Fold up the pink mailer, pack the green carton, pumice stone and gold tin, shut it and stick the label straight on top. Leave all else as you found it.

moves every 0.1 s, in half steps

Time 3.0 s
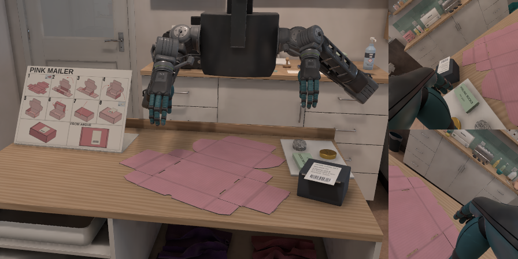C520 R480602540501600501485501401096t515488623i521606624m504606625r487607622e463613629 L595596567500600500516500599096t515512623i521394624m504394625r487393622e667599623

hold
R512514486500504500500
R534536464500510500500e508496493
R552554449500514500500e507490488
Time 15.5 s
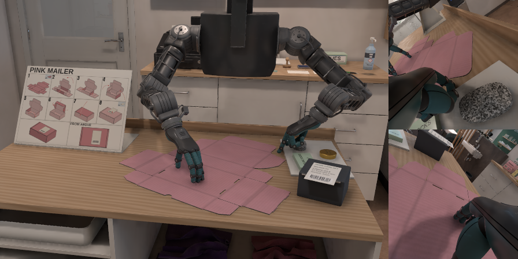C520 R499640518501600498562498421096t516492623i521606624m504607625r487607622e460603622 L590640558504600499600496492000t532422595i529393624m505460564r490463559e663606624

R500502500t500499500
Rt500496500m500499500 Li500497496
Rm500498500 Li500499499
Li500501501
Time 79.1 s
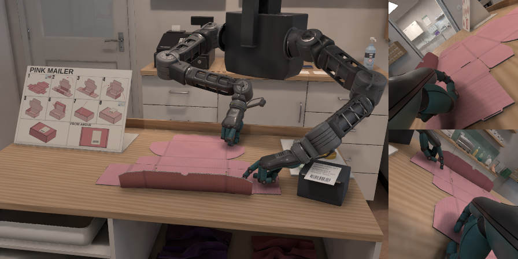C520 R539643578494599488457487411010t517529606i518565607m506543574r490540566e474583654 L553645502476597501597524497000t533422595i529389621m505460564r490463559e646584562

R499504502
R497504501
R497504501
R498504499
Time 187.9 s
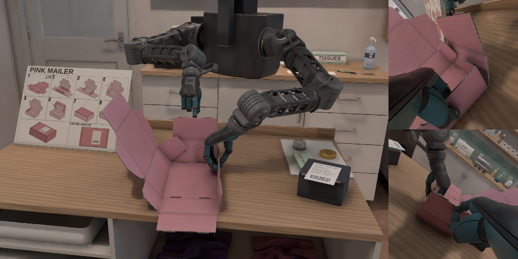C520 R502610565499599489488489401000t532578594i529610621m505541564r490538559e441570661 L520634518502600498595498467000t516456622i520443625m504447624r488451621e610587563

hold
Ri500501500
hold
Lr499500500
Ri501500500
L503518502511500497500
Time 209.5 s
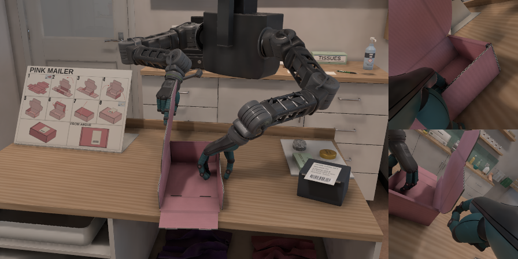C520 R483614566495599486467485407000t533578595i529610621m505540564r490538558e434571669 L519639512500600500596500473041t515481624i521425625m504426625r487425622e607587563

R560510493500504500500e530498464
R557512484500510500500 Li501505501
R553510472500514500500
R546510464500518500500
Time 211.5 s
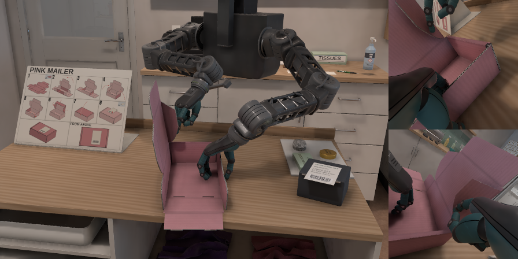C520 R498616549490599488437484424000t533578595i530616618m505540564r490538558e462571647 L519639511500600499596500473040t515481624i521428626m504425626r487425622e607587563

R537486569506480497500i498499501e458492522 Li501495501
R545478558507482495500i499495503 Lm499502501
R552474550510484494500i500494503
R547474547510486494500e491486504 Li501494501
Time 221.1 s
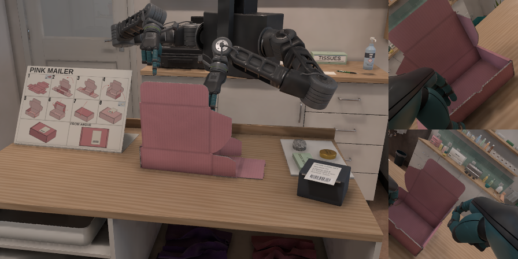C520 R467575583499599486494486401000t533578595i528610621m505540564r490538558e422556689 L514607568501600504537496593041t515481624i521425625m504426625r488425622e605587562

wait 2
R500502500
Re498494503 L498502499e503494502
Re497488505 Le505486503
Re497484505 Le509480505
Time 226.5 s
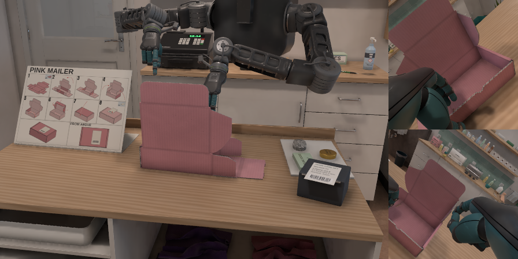C520 R467575583499599486494486401000t532575599i528610622m505539567r490537559e426542695 L514607568501600504536496593041t515481624i521425625m504426625r488425622e612576575

Rt488427528i494496502m499536555r498523556
Rt487431515i495496502m500558546r497562556
Rt487449499m499550521r498563533
Rt493476495m499528503
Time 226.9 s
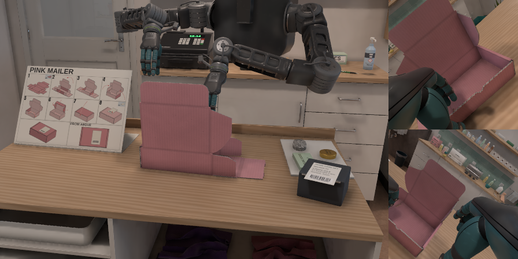C520 R467575583499599486494486401085t519498626i521606624m505591626r488588623e426542695 L514607568501600504536496593041t515481624i521425625m504426625r488425622e612576575

Rm499516500r500516498
Rm500509500r500510499
hold
Lt502499500i500498501
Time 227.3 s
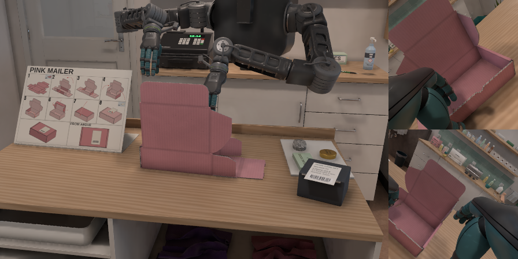C520 R467575583499599486494486401096t515488623i521606624m504606625r488606622e426542695 L514607568501600504536496593041t515481624i521425625m504426625r488425622e612576575

Rr500501500 Lt524487499i501488501m500490502r499497501
Lt546467488i503458492m500467502r499485501
Lt548447472i505447482m500447494r497458495
Lt524438458i504454476m501438477r496444483
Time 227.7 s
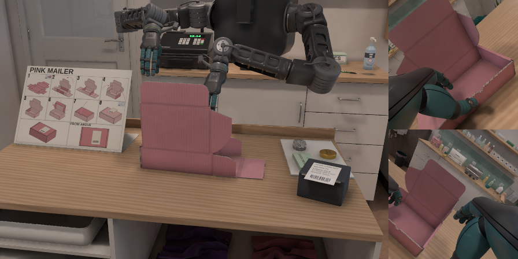C520 R467575583499599486494486401096t515488623i521606624m504606625r488607622e426542695 L514607568501600504536496593047t562450613i524385619m504391628r486405623e612576575

Lt491445461m501462481r497457481
Lt484468476i501490491
Lt493491493
Lt498503505i501504504m500516510r500504503
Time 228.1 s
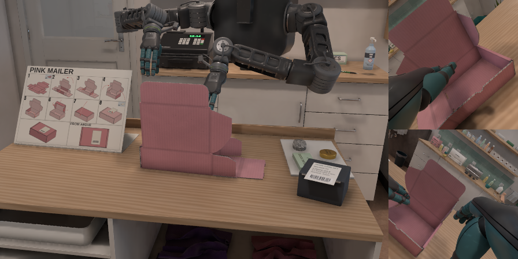C520 R467575583499599486494486401096t515488623i521606624m504606625r488607622e426542695 L514607568501600504536496593026t558397575i526360601m505354609r483362604e612576575

Lt496512514i502516513m500570515r502536517
Lt486517517i503522516m501601480r505585502
Lt478517512i502523514m501579445r506591457
Lt480511505r505556441
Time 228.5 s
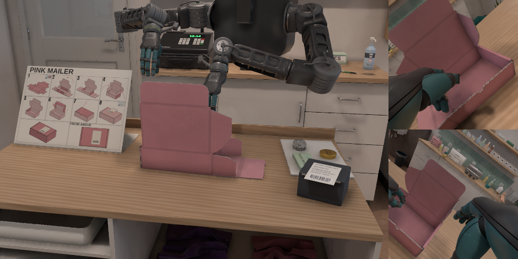C520 R467575583499599486494486401096t515488623i521606624m504606625r488607622e426542695 L514607568501600504536496593000t544414593i529383618m505457592r488450603e612576575

Lt490507503
Lt496502500m500500493
Lt499503500m500499494r500499494
Lm500499496r500498496
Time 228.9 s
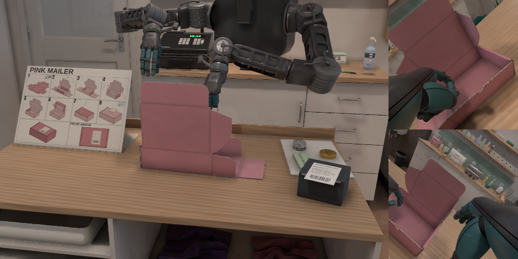C520 R467575583499599486494486401096t515488623i521606624m504606625r488607622e426542695 L514607568501600504536496593000t533420594i529390621m506460566r490464561e612576575

hold
Rt500512501i500494501m500493500r500493500 L507502499500504500500
Rt500517501i500488501m500488500r500488500 L532508496499518502500
Rt500515501i500487500m500488500r500489500 L559514490498532503500
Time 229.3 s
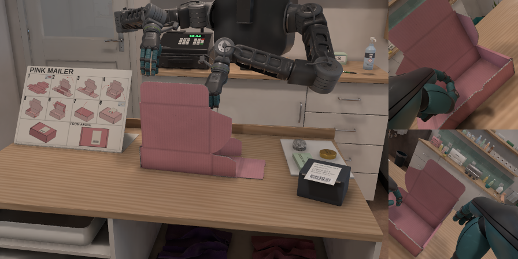C520 R467575583499599486494486401085t515499624i521598626m504599625r488600622e426542695 L516608568501600503541497591000t533422594i529390621m506460564r490462559e615576575

Rt500513500i500489500m500488500r500489500 L577516486496538502500
Rt500514500i500488500m500488500r500488500 L577516486496540502500
Rt500513500i500487500m500488500r500489500 L574518487498540503500
R505508496t500504500i500488500m500488500r500488500 L574518487498540503500
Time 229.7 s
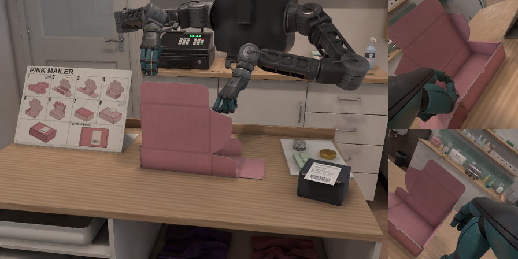C520 R467575583499599486494486401052t515516624i521582625m504583625r488585622e426542695 L531611565500600500564500577000t533422594i529390621m506460564r490462559e639573577

R525538477504498500500t500502500i500495500m500495500r500494500 L577516486497540505500e611450524
R544570459510496499500t500502500i500497500m500495500r500495500 L575516485497540505500
R556588447513496501500t500498500m499500500r500496500 L575516485498540503500
R556590447512496500500t500507499i500494499m500497499 L574518487498542503500
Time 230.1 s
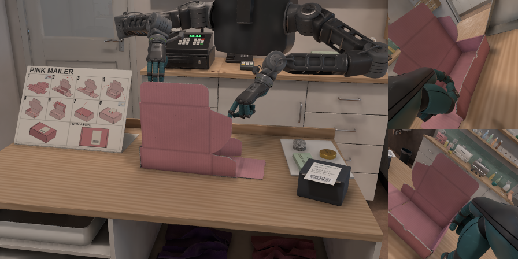C520 R474587576500600491496491400043t515518624i521575625m504576625r488577622e428546684 L546615562497600498583504556000t533422594i529390621m506460564r490462559e659563582

R555590448512496500500t499500500i500499500m500499500 L576518488498542503500
R555590448512494500500t500510499i500495500m500497500e537532422 L574516487498538503500
R558588448511494501500t500499500i500502500m500499500e542528423 L560512488498530503500
R551586451509496500500i500502500 L542508492501522503500
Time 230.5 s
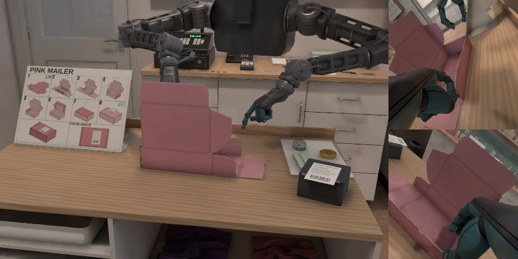C520 R486605566500600500500500400034t515524624i521571625m504574625r488575622e436553668 L560618559494600498594507532000t533422594i529390621m506460564r490462559e672552589

R536576465507498499500 L521506496502512501500
R520558481 L507502499500506500500
R507532495
hold
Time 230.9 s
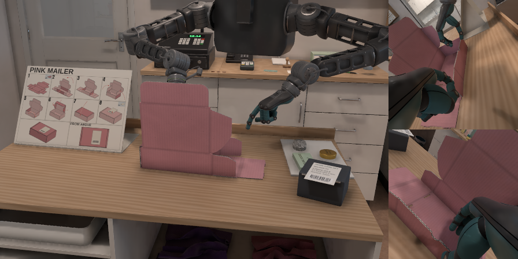C520 R491617562500600504501504400039t515520624i521574625m504574625r488575622e441559662 L563618559493600498596507527000t533422594i529390621m506460564r490462559e674551591

R500500500500500500500
hold
hold
R498514499 L487514502
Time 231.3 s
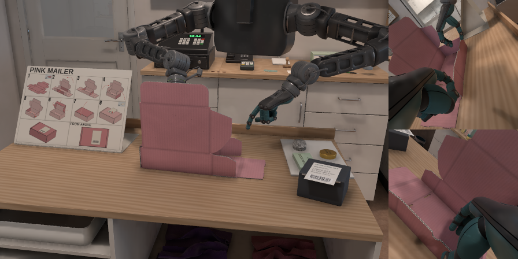C520 R491617562500600504501504400039t515520624i521574625m504574625r488575622e441559662 L563618559493600498596507527000t533422594i529390621m506460564r490462559e674551591

R498540499 L469536505
R500562500 L458554508
R500566500 L459560507
R500566500e513524498 L473554503
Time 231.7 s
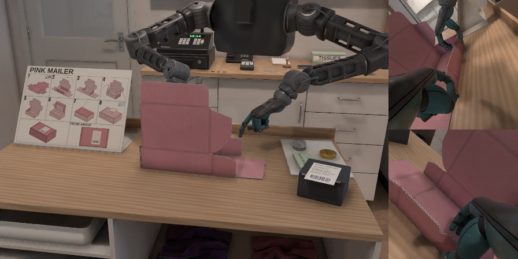C520 R491627562500600504501504400039t515520624i521574625m504574625r488575622e443563662 L556627560493600498596507527000t533422594i529390621m506460564r490462559e668558587

R500566500e513522498 L487540502
R500556500 L499524502
R502540501
R500522500
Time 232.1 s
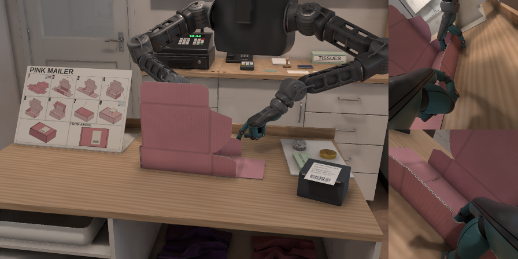C520 R492638562500600504501504400039t515520624i521574625m504574625r488575622e445567661 L555633561493600498596507527000t533422594i529390621m506460564r490462559e666561587

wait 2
Ri500504501m500501501
hold
Ri500505501
R498514503 L500500500
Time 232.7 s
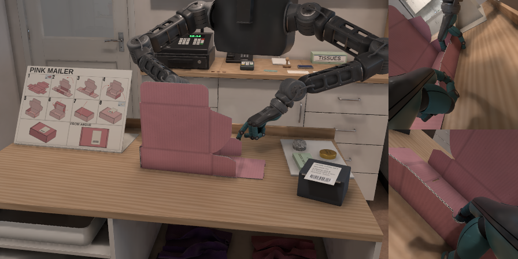C520 R491638561500600502501502400038t515520624i521572625m504574625r488575622e445568662 L554633560493600498596507527000t533422594i529390621m506460564r490462559e666561587

R498518503
Ri500506501m500502501
R499520506i500508501
Ri500509502
R499522506i500510502m500504502
hold
Ri500512502m500505502
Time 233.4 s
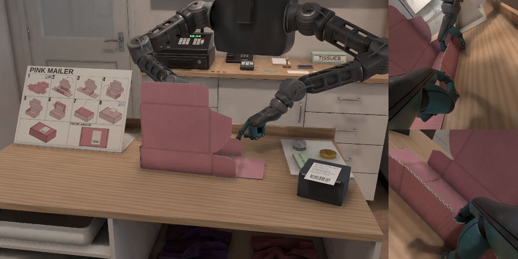C520 R491639561501600501501501400036t515520624i521570625m504572625r488575622e445568662 L554633560493600498596507527000t533422594i529390621m506460564r490462559e666561587

Ri500513502m500506502
Ri500514502
Rm500507502
Ri500515501 L501498478500502500500
Ri500516501m500507502 L501494438500508500500
Rm500507502 L485492409500516500500
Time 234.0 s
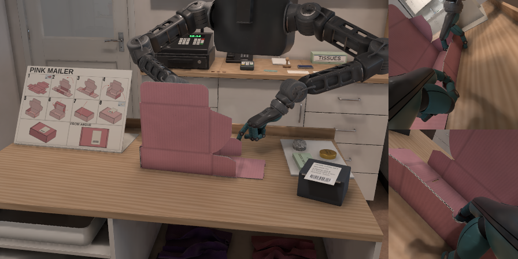C520 R491639561501600501501501400038t515520624i521571625m504573625r488575622e445568662 L554633555493600498597507525000t533422594i529390621m506460564r490462559e665561586

Ri500516501 L461490402500526500500
R499522506 L434492418500532500500
Ri500512501m500505502 L411494442500536500500i499499500
L406504474500534500500
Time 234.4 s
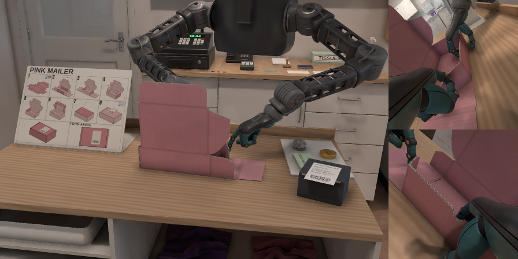C520 R491639560500600501501501400042t515520624i521577625m504576625r488575622e445568662 L543632539493600500600507504000t533422594i529392622m506460564r490462559e648566578

L412512501499530502500i500498500e407520473
Ri500510501m500504502 L432522519500526500500e430518485
Ri500509501m500503502 L450524527500522500500i500498499e448516494
L469522531500516500500i500497499
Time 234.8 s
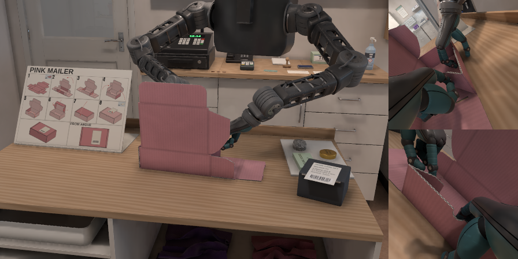C520 R491638560500600501501501400042t515520624i521577625m504576625r488575622e445568662 L528634540493600501599507487000t533422594i528391622m506460564r490462559e632571574

Ri500508501 L482520527
Rm499503502 L495516518i501498499
Ri500508501m499502502 L500512509i501500499
Ri500507501 L513506489500494500500
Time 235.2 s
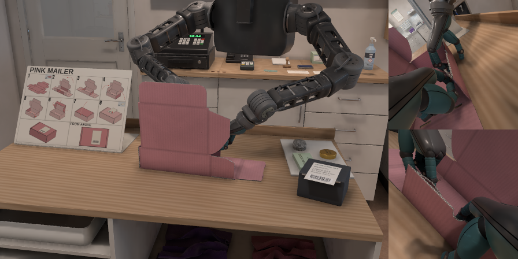C520 R491638560501600501501501400041t515520624i521576626m504575626r488575622e445568662 L525638544493600501598507482000t533422594i528388621m506460564r490462559e630572574

L530504467500488500500i501501500
Ri501507501 L556500458500480500500
L578500468500472500500
Ri501507501 L593494495500468500500i500501501
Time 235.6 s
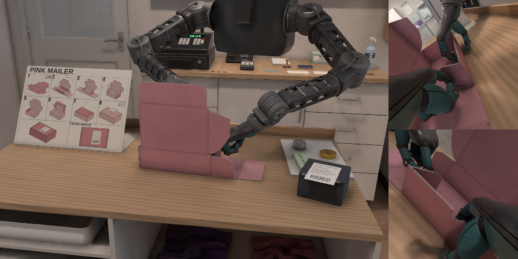C520 R491638560501600501502501400041t515520624i521576626m504575626r488575622e445568662 L534638537493600500600507495000t533422594i529389621m506460564r490462559e638571576

Ri501506501 L599488524500466500500
L595480520500468500500
Rm500502501 L588478490500474500500
Ri501506500 L565480450500480500500e536470509
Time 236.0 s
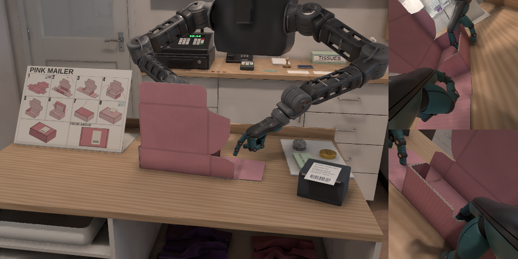C520 R491638560501600500501500400041t515520624i521576626m504575626r488575622e445568662 L553635538493600499598508517000t533422594i529390622m506460564r490462559e657564582

L537484422500488500500
Ri501505500 L510490406
L493494404501502498500
Rm499502501 L483498405501506498500
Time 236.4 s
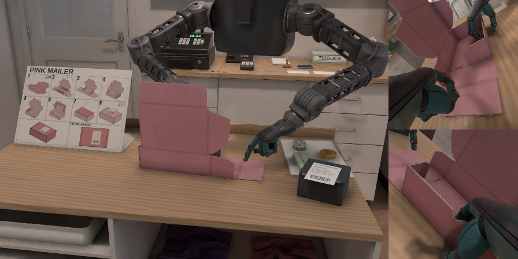C520 R491638560500600501501501400040t515520624i521575625m504574625r488575622e445568662 L557632521493600499597507521000t533422594i529390622m506460564r490462559e653564579

L476500406500506500500
Ri501504501 L455504426500504500500
R499524511 L424504459500504500500
L438504508498500499500e457500487
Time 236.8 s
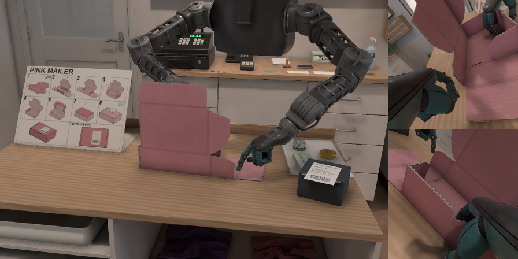C520 R491638560500600501501501400040t515520624i521575625m504574625r488575622e445568662 L548633506493600500598507518000t533422594i529390622m506460564r490462559e634568573

L485500554498494499500e538490506
L517498588498484499500
R502526513i500504500 L503498608498476499500
Ri500504500 L464498608500472500500
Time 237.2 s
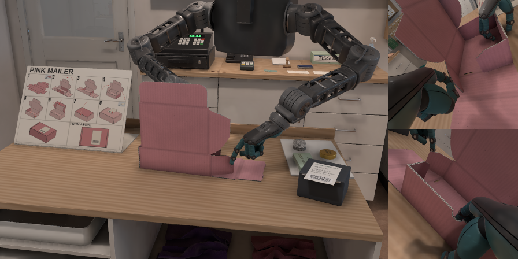C520 R491638560501600500501500400040t515520624i521575626m503574625r488575622e445568662 L546632517493600498597507524000t533422594i528390622m506460564r490462559e644565575

Rm500503501 L437500595502470501500i501500499
R500524512 L420508567502472501500
L415516539500474500500
Rm501503501 L424522512500476500500i501500500
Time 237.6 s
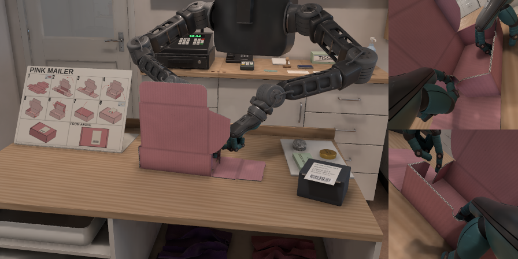C520 R491639560500600500501500400041t515520624i521576625m503575625r488575622e445569662 L531633534494600497589507545000t533422594i529391621m506460564r490462559e640568575

Ri499502501 L437522497500478500500i501499500
L458524490500486500500i500499500
R501526510 L473520487500494500500i500499500
L488516489i500499500
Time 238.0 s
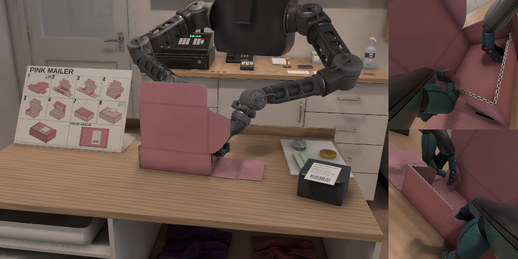C520 R491639560501600500501500400041t515520624i521576625m504575625r488575622e445569662 L521636533494600496584507554000t533422594i529391621m506460564r490462559e630573575

Ri500502501 L496510495
Rm500502502 L518506508500504500500
L544504523500510500500i499499500
L573504521500518500500
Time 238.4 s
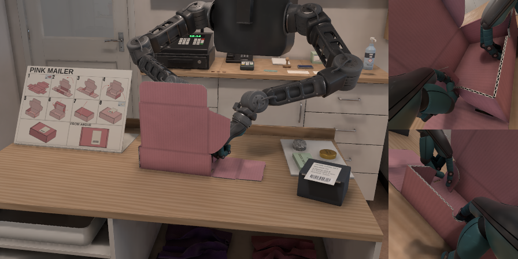C520 R491639560501600500501500400040t515520624i521574625m504574625r488575622e445569662 L523638533494600496586507551000t533422594i529390622m506460564r490462559e632573575

R499526513 L589502505500524500500
Ri500503501 L594496476501528498500e564456502
L588486447501530498500
L581480454503524499500
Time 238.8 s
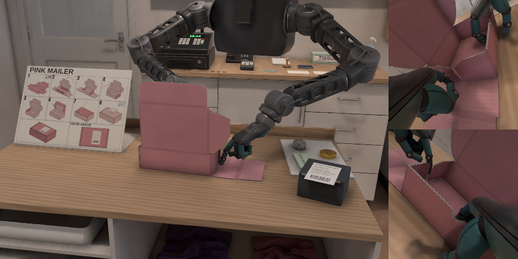C520 R491639560501600500501500400040t515520624i521574625m504574625r488575622e445568662 L541637529494600497594507535000t533422594i528390622m506460564r490462559e645566576

L581484495504514498500
L586490535504506493500
L587494545502502492500
Rm499503501 L585494544503502490500
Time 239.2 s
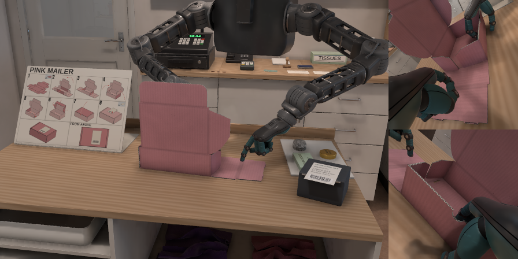C520 R491638560501600500501500400040t515520624i521574626m504574625r488575622e445568662 L558634531497600499596503529000t533422594i528390622m506460564r490462559e657560580

L584494543503502490500
L584492543502502492500
L585494544504502493500
L571502536504502493500
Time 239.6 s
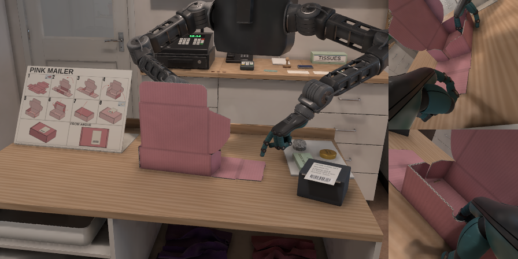C520 R491639560501600500501500400040t515520624i521574626m504574625r488575622e445568662 L575633539502600500596498528000t533422594i528390622m506460564r490462559e670553588

L548516525
L523520516502500497500
L509512508
hold
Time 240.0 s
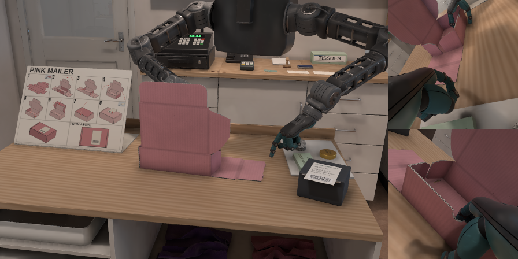C520 R491639560501600500501500400040t515520624i521574626m504575625r488575622e445568662 L581635542505600501596495527000t533422594i528390622m506460564r490462559e674551590

Rm500503501
hold
Ri501503501
hold
L501502505
L503502506
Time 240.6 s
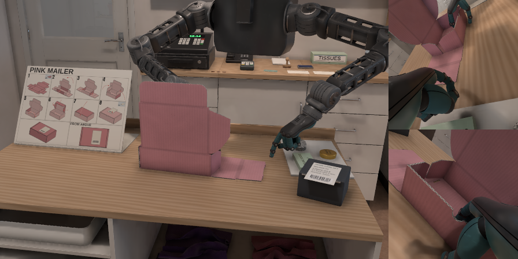C520 R491638560501600500501500400040t515520624i521574626m504575625r488575622e445568662 L581635543505600501596495527000t533422594i528390622m506460564r490462559e674551590

hold
hold
hold
R500516512508502502500t500504500i500495500m500496500r500495500 L502506497499502506500
R500506512510504503500m500495500 L500510491499502511500
